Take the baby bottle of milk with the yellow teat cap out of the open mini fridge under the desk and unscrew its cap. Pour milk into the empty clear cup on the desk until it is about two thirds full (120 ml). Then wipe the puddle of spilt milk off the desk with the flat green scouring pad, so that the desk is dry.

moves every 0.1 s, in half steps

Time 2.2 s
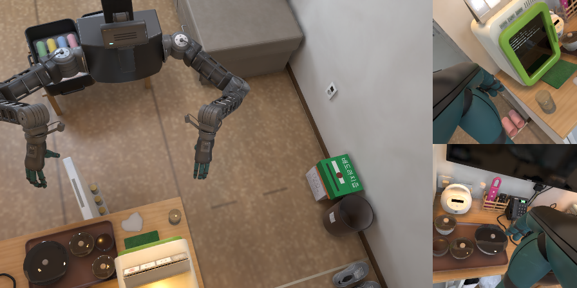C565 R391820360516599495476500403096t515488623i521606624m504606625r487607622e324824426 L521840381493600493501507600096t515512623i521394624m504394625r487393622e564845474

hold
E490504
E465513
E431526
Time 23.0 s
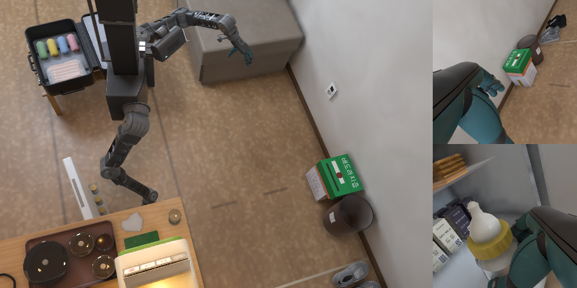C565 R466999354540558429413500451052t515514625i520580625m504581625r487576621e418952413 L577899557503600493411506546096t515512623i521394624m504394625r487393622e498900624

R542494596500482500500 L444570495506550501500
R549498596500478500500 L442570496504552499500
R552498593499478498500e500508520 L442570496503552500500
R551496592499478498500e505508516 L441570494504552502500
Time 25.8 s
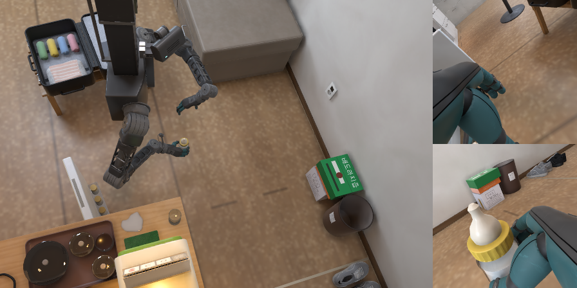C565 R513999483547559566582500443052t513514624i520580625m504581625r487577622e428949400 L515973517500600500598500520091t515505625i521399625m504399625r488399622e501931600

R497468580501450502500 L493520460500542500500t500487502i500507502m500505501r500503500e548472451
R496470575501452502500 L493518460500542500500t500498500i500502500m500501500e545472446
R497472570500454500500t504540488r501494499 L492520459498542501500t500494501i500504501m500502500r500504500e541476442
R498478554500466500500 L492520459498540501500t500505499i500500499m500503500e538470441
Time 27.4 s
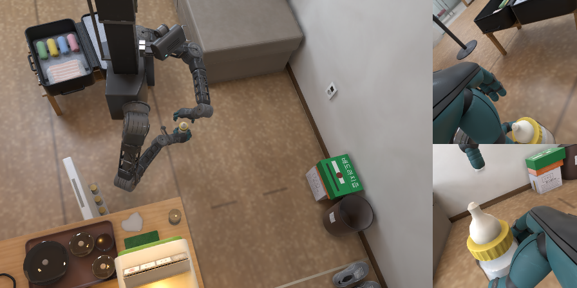C565 R511999503516559579598500480052t515514625i520580625m504581625r488576622e441947396 L512977503500600500596500471081t515501625i521405625m504405626r488404622e515919578

R502464499e500464500 L500466500e500464500
R500456500e502458499 L500458500e500460500
R500450500e502456496 L500450500e501456502
R500450500e502456496 L500448500e501456502
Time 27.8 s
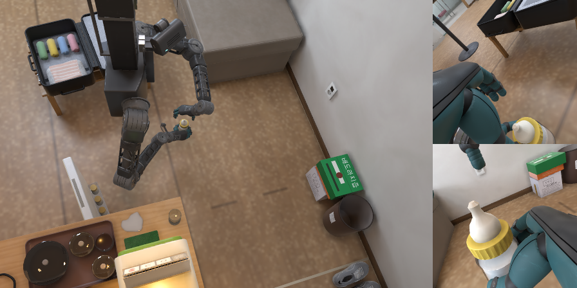C565 R511999503516559579598500480052t516514625i520580625m504580625r488575622e441939395 L512967503500600500596500471081t515501625i521405625m504405626r488404622e515911578

R502452499e502456496 L502452499e501456502
R500456500t501540488i500476495e502458499 L502458499e500458500
R500458500e500458500 L500460500e500460500
R500458500e500458500 L500458500e498458501
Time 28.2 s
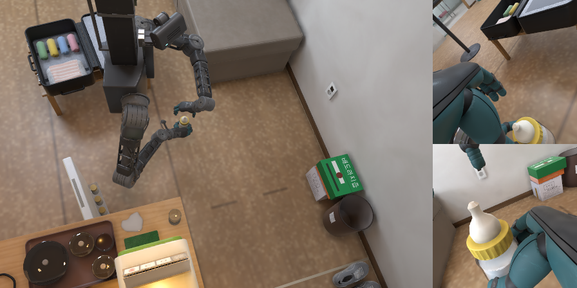C565 R511991503516559579598500480052t516514625i521580625m504580625r488576622e442930395 L512958503500600500596500471081t515501625i521405625m504405626r488404622e515902578

R500460500e498458501 L500460500e500458500
R500458500e500458500 L500458500e500458500
R500458500e500458500 L500460500e500458500
R500456500e502456499 L500456500e500458500
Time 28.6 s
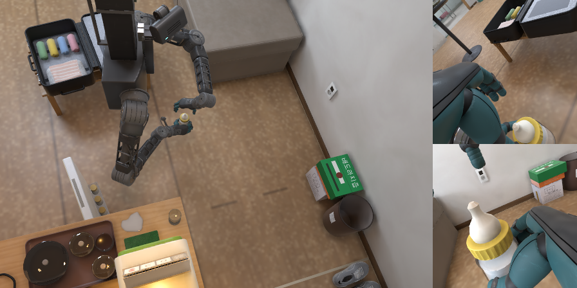C565 R511982503516559579598500480052t516514625i521580625m504580625r488576622e442921395 L512949503500600500596500472081t515501625i521405625m504405626r488404622e515893578

R502458499e500456500 L500458500e500458500
R502454499e499456498 L500456500e500456500
R500456500e499456498 L501458502e500458500
R500458500e500458500 L500458500e500458500
